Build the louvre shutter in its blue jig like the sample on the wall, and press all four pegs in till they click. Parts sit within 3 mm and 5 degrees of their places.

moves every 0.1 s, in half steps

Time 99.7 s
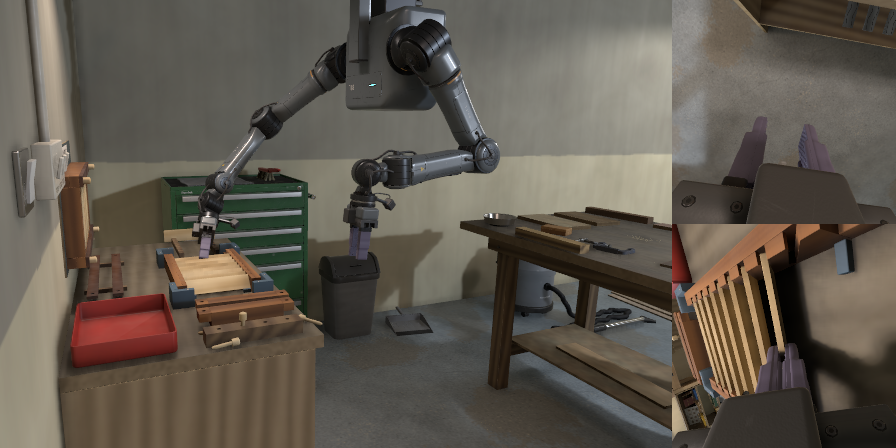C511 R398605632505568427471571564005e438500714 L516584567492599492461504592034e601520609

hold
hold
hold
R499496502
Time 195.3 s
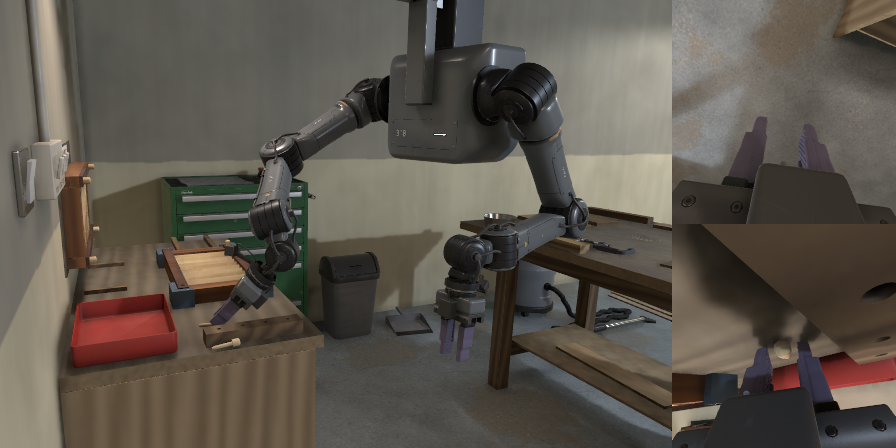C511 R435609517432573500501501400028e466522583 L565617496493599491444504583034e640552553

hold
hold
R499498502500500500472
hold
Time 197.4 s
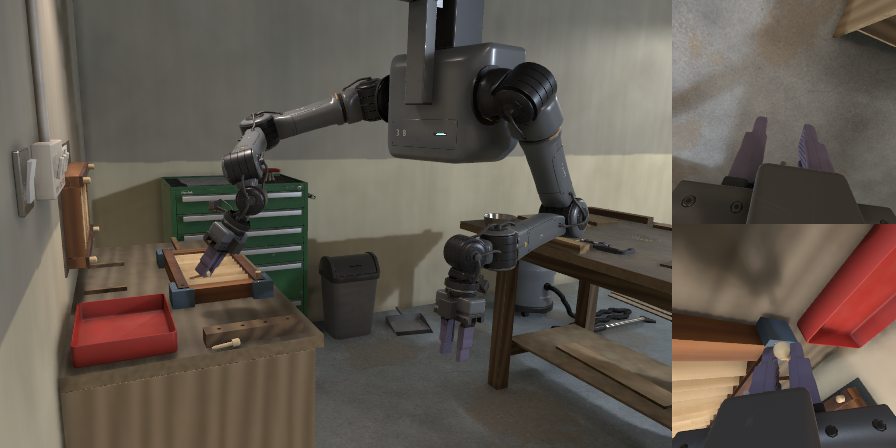C511 R420589545445584497461471413014e447506614 L565617496493599491444504583034e640552553

R467500566477524487500
R467500566477524487500
R466500564477526487500
R466500564479526489500e505484582
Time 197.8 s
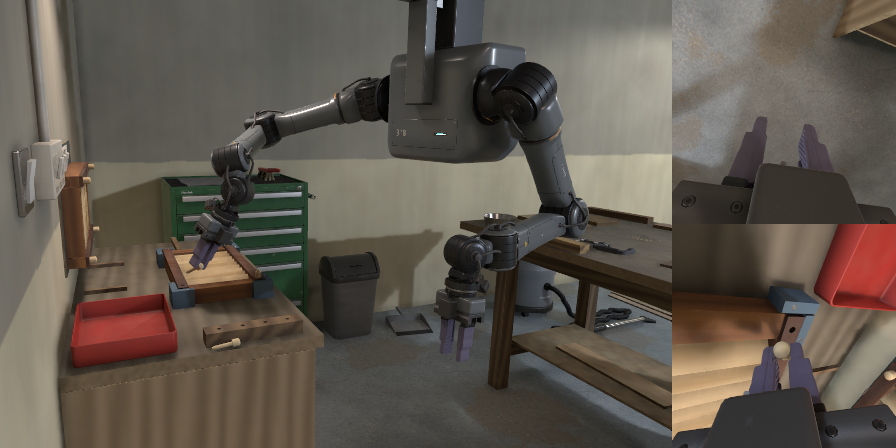C511 R413589560452588491442461429014e446505635 L565617496493599491444504583034e640552553

R467498563477526490500
R467498563476526489500
R466500564477524487500
R464498563477524487500
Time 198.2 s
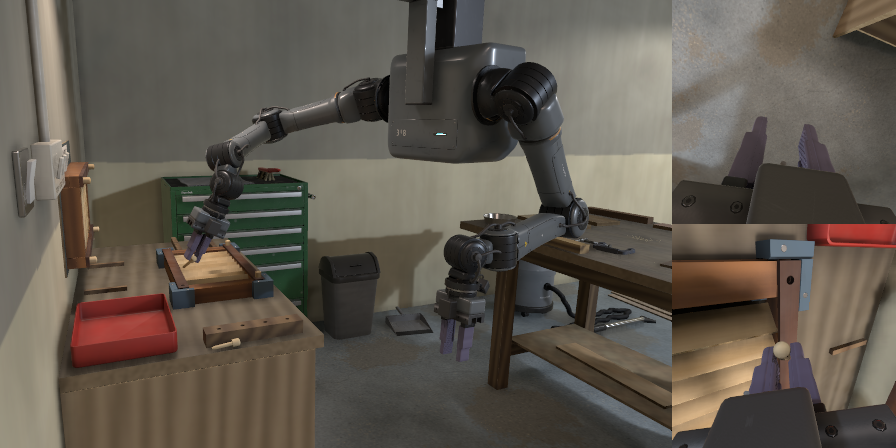C511 R405588574458589485426456449014e449502652 L565617496493599491444504583034e640552553

R466500564477526487500
R466498564476526489500
R467498563477526490500
R465498562479526489500
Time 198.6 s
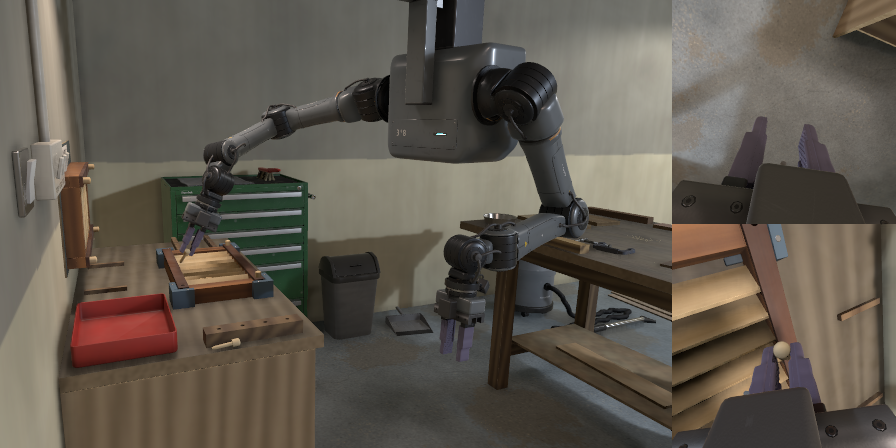C511 R398588589462589477414456473014e455499666 L565617496493599491444504583034e640552553

R464498563477526487500
R464498563477526487500
R464498563477526487500
R464498563477526490500
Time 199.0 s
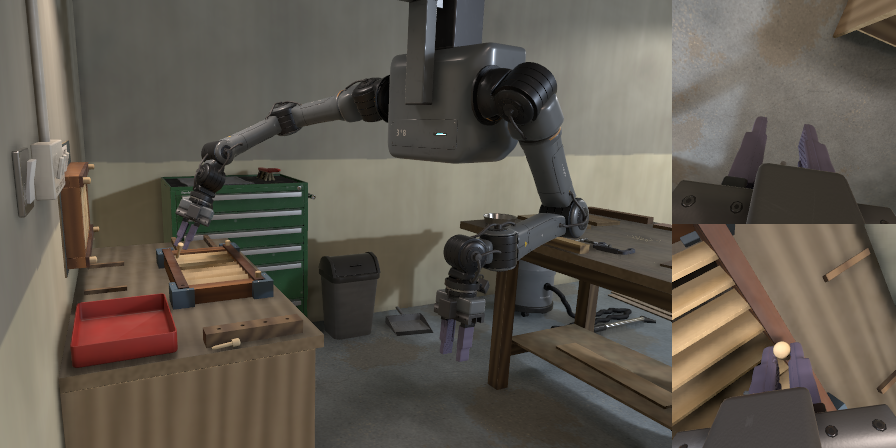C511 R389587603465588468407463499014e459496674 L565617496493599491444504583034e640552553

R464496563477524490500
R466498564477524487500
R464498563477526487500
R463496562477526490500
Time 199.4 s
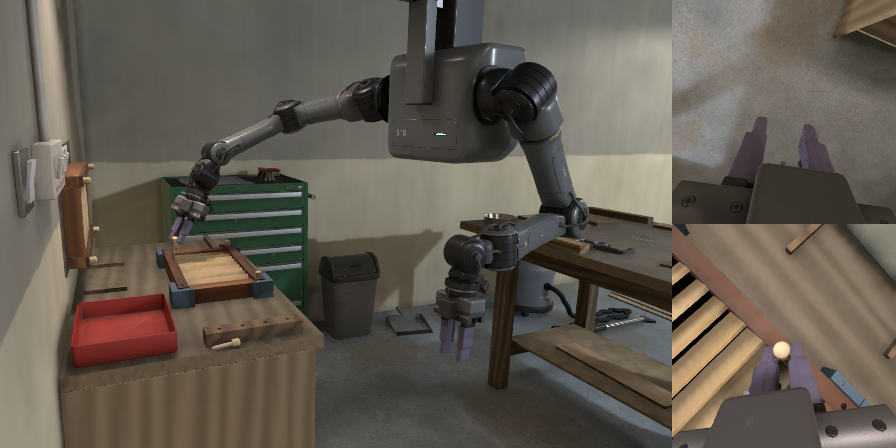C511 R381587617466585459406473523014e463494679 L565617496493599491444504583034e640552553

R464498563477526490500
R464498563477526487500
R463496565477526487500
R464498563479526489500
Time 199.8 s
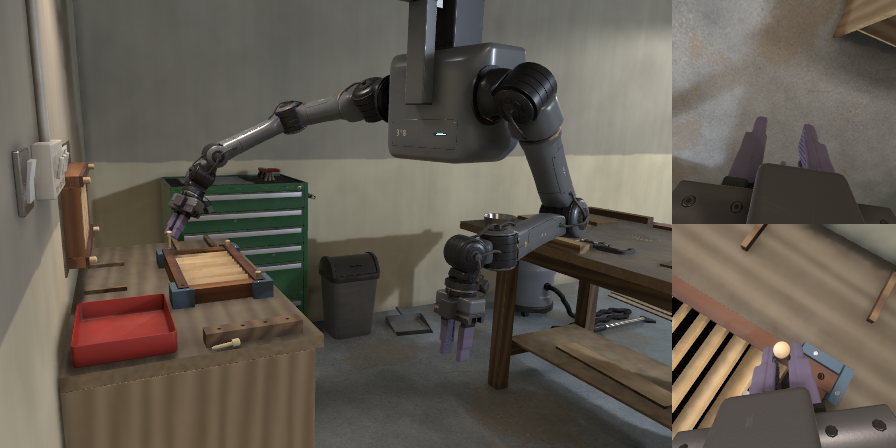C511 R373586631464580451412488545014e464495681 L565617496493599491444504583034e640552553

R466504557480524490500
R471508548483520492500e493510490
R480510533488514496500
R487510523492510497500
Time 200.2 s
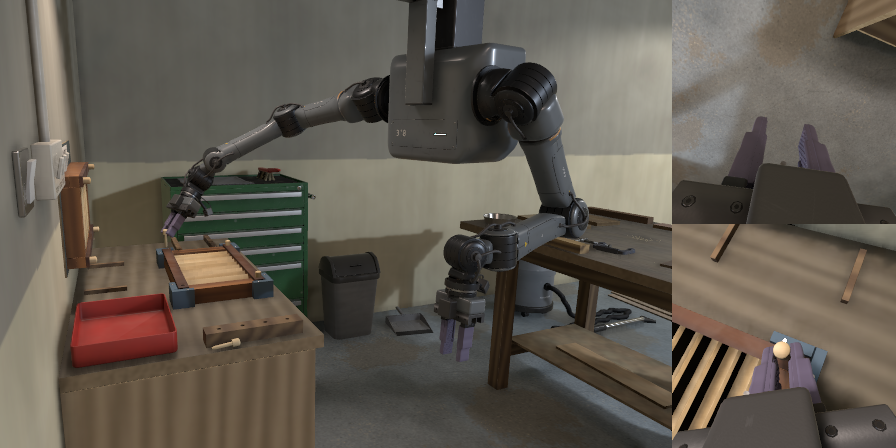C511 R368588641462576447418499557014e463497679 L565617496493599491444504583034e640552553

R496510512
hold
R500500500500500500500
R500500500
R500502500
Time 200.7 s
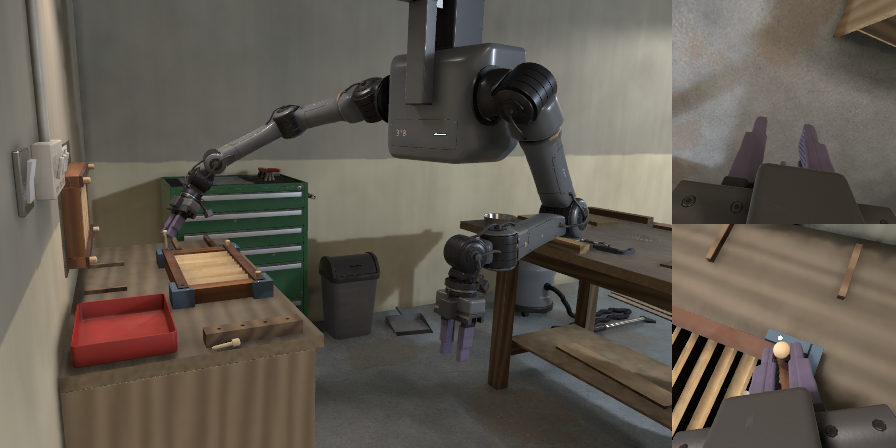C511 R367588642462576447419500558014e463498678 L565617496493599491444504583034e640552553

R502510501
R502516501497500500500
R502520501
R500522500
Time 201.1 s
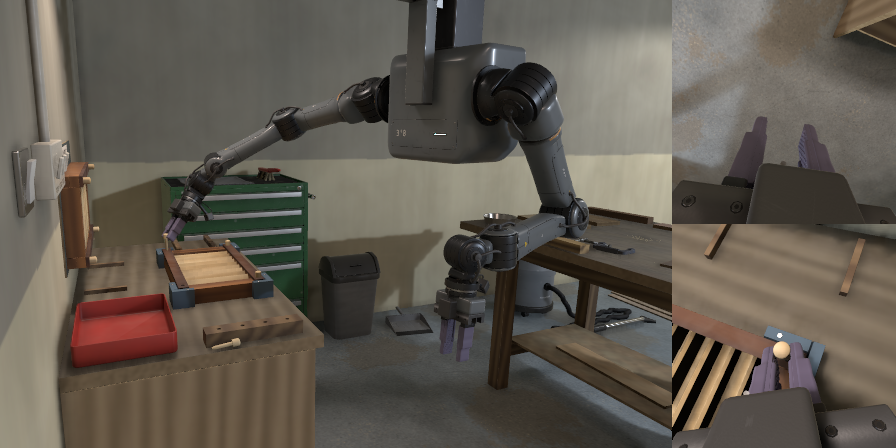C511 R368592642462575446419501558014e462500677 L565617496493599491444504583034e640552553

R500522500
R501518498
R500510500
R500508500
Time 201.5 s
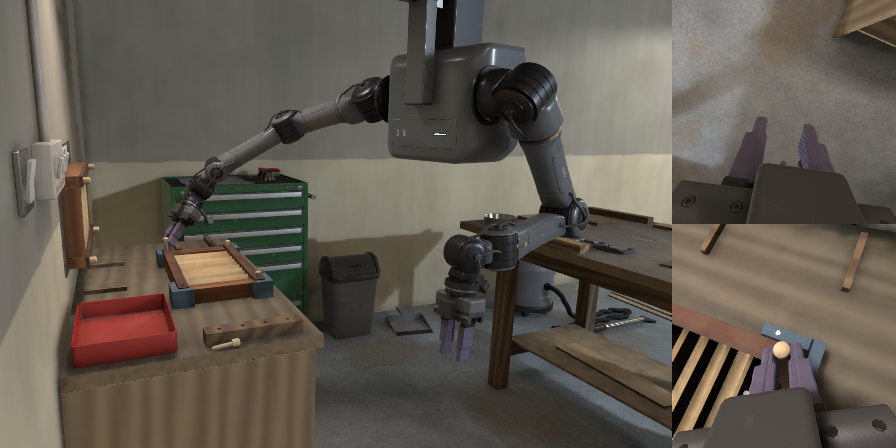C511 R367595642462575446419501558014e462502676 L565617496493599491444504583034e640552553

hold
hold
R500500500500500500500
hold
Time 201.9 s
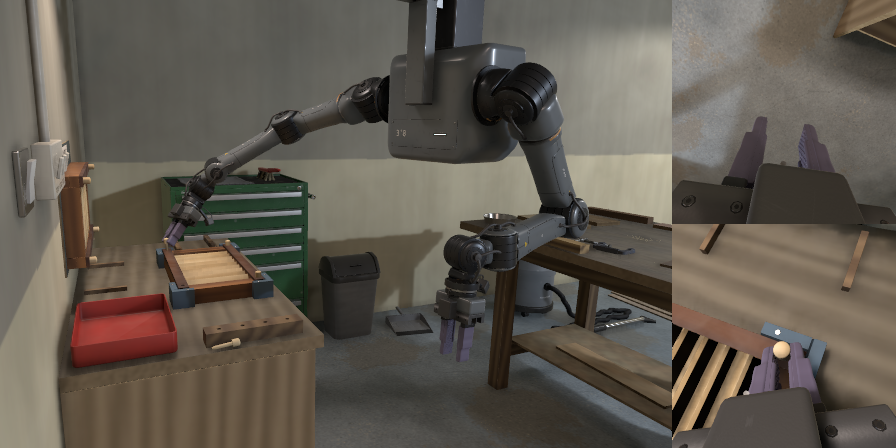C511 R367595642462575446419501558014e462503676 L565617496493599491444504583034e640552553

hold
hold
R500500500
hold
hold
hold
R500500500500500500511
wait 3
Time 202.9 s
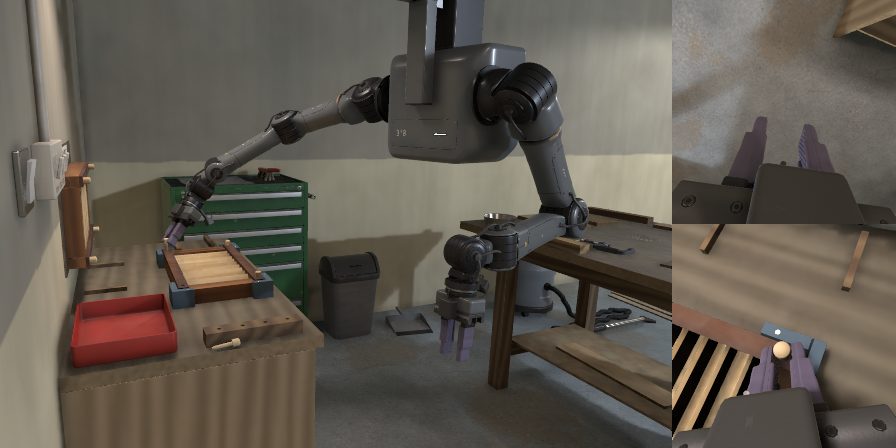C511 R367595642462575446419501558024e462503676 L565617496493599491444504583034e640552553

hold
hold
R498498499501500498500
R495494496508500496500
R493486492514500491500
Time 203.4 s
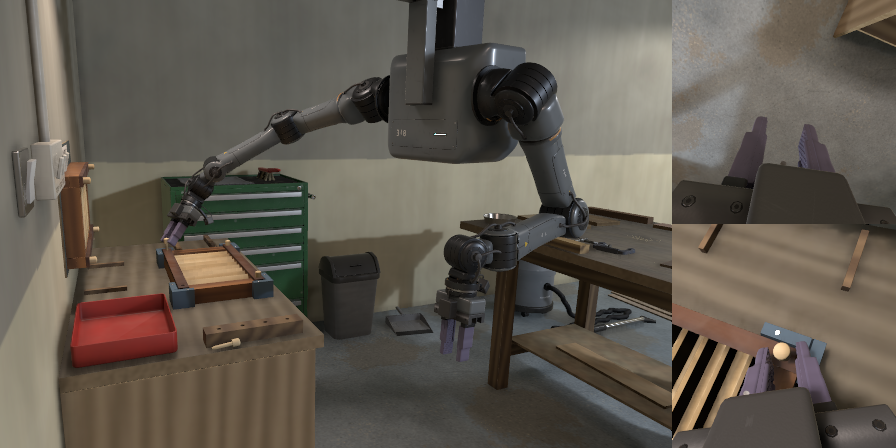C511 R367594642463577447419500558025e461502675 L565617496493599491444504583034e640552553

R491472488521500486500
R490464487526500482500
R493472490529500479500
R496486492529500479500
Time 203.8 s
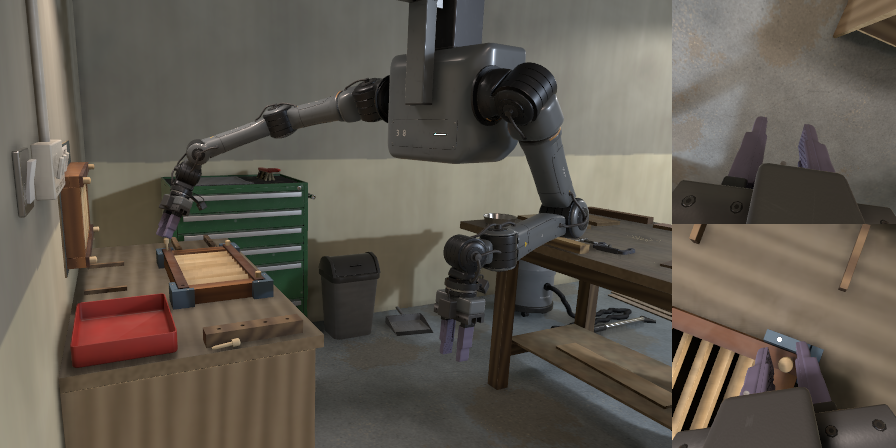C511 R365588639473589463419500559025e455498666 L565617496493599491444504583034e640552553

R500496497526500482500
R501502498522500484475
R502502501517500488500
R500500500510500493500
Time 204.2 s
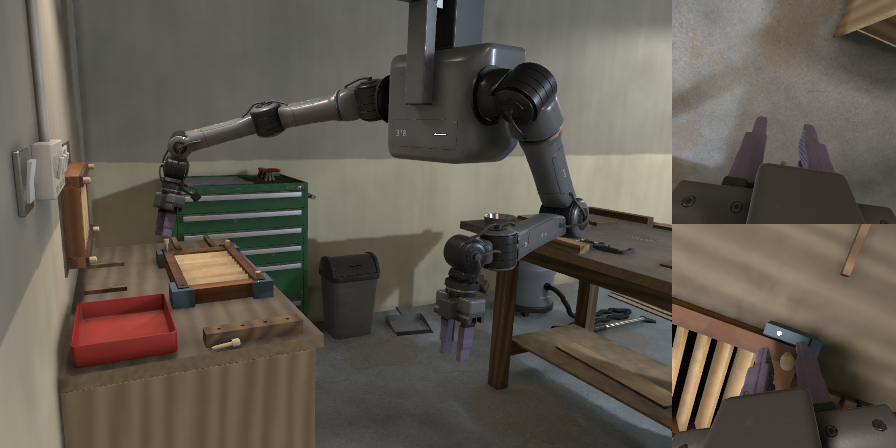C511 R365588639483596477419500559025e448497650 L565617496493599491444504583034e640552553

hold
R500502500501500498500
R500510500
R501518498
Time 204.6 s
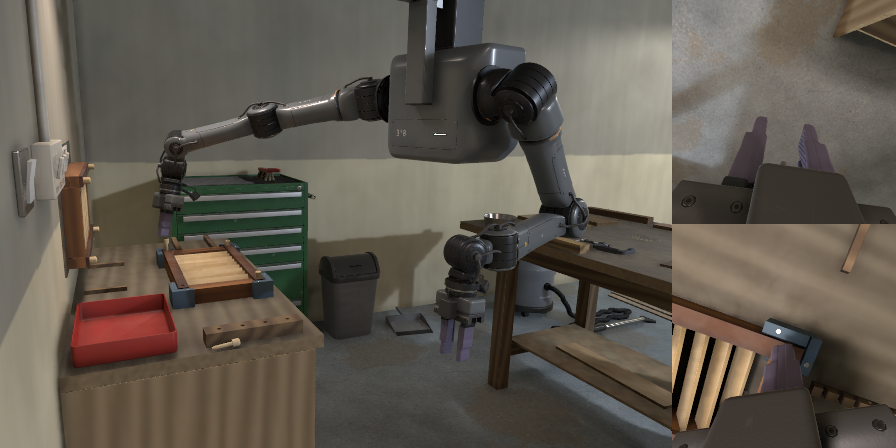C511 R365589639486597480419500558000e446498646 L565617496493599491444504583034e640552553

R504524501
R504526501501500498500
R503530500
R507538498
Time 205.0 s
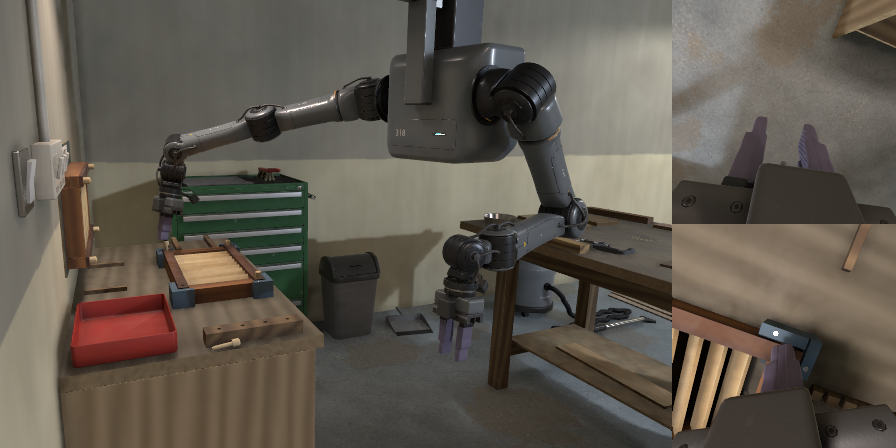C511 R365592639486597480419500559000e446501641 L564617496493599491444504583034e640552553

R511540499501498498500
R508532499
R507522498
hold
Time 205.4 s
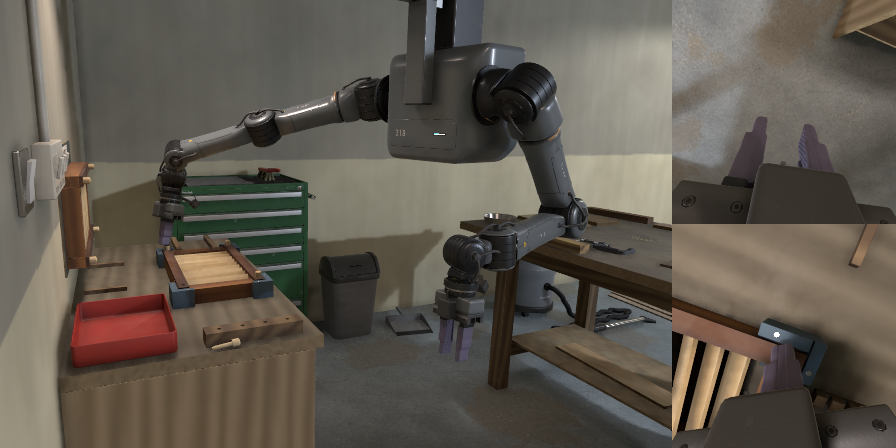C511 R365595639487597480419501558000e446503639 L564617496493599491444504583034e640552553

hold
R506518499 L505498496
R504502498 L504496485500492500500
R502482497499502502500 L502494474500484500531
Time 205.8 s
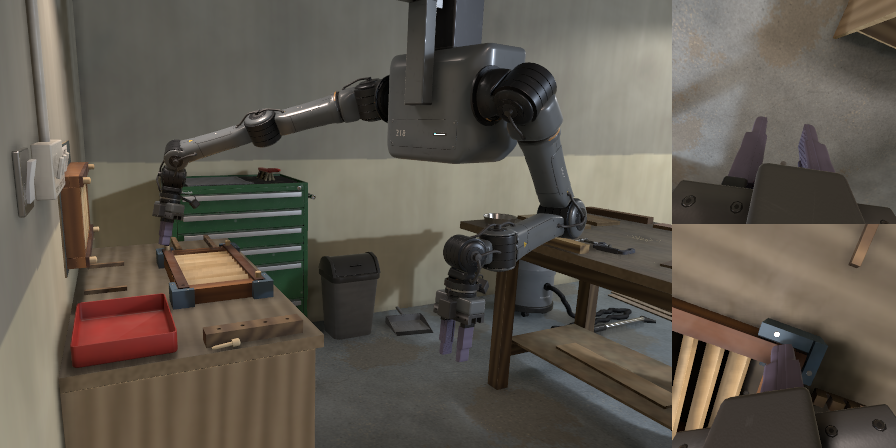C511 R366595639487597480419501558000e446503639 L565617495493599491443504582034e639553554

R508460496 L497492468502480501500
R515440497 L495492464502476501500
R525436494 L495492464503474500500
R548456484501502498500 L498490456501474498500
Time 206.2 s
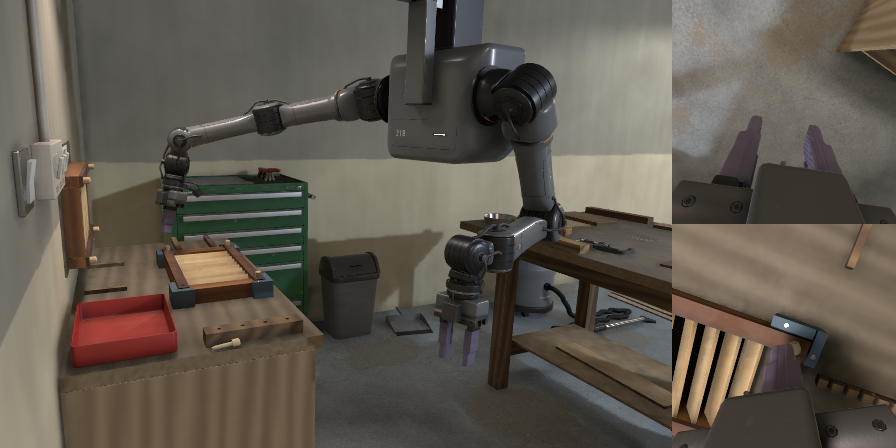C511 R369584638486597480419500559000e450495657 L564615487495599492428502570051e628556557

R567470476501504498500 L499490452500474500500
R581484474501506498500 L499488449502470501500
R593502471502506497500e548494569 L496488446502466501500
R601516467502506497500 L495488441502466501500
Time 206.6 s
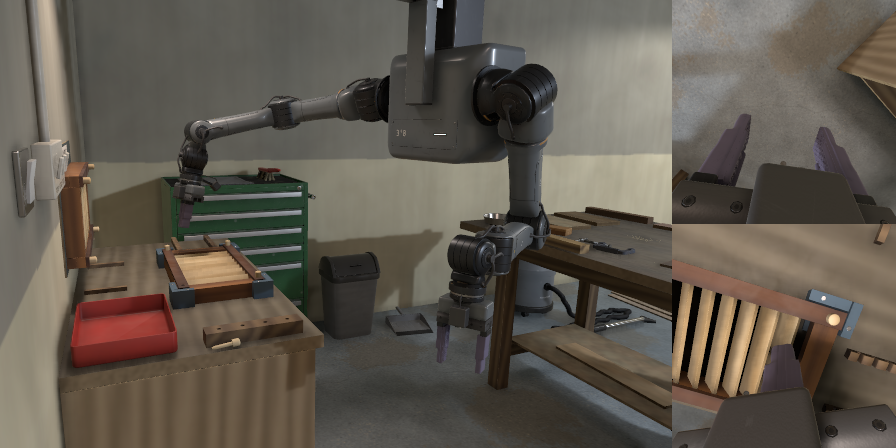C511 R386580633486598483422499563000e459492676 L563613476496600492414500551065e617561554

R605522465502506497500 L499486436501464498500
R605522465502506497500 L496486439501464498500
R604522466502506497500 L495486441502464501500
R603522468502506497500 L497488442502464501500
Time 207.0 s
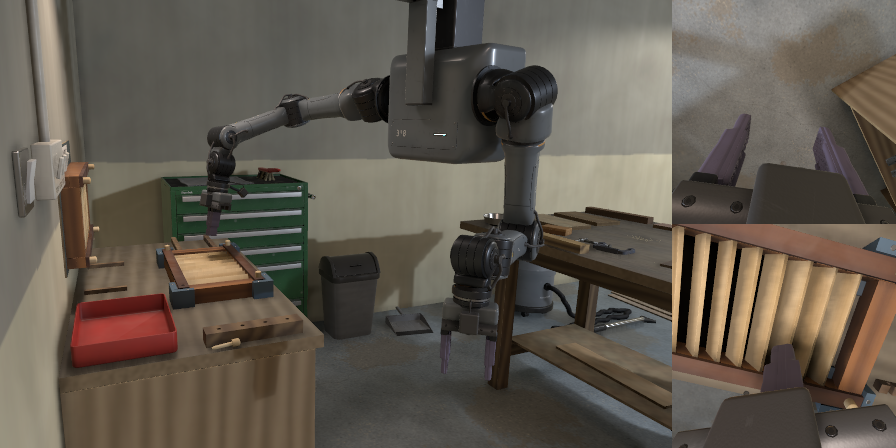C511 R409585625486598487425499567000e466489684 L563609462498600493403500525065e609565543

R601522467502506497500 L497488442502464501500
R602522465502506497500 L498486440502464501500
R601520467502506497500 L496486439502464501500
R602520470502506497500 L495488441503464500500
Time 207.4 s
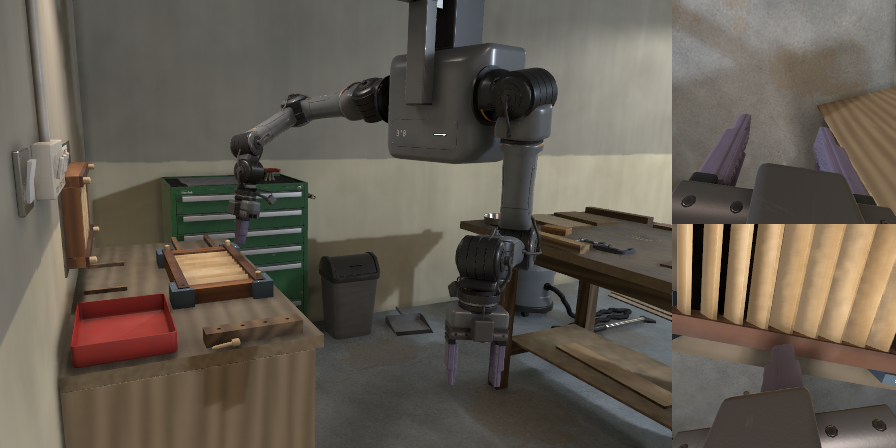C511 R432589618487599490429498570000e468489686 L562607449499600494400498497065e604567531

R603522468502506497500 L495488441501464498500
R601522467504506498500 L495486441500464500500
R601520467504506498500 L495486441502464501500
R600520468502506497500 L495486441502464501500
